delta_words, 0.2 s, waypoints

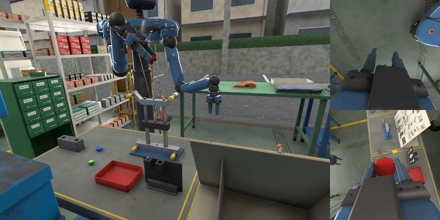R -58 24 805, 65 71 -28, -39 0 -92, 53. L 331 430 1209, 2 100 -2, -70 3 71, 44. Base. Camera 1231, -1 31 95, 100 4 0

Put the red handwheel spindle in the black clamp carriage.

R down 16 away 1 tipaway 1 close 10 L right 0 B500500500
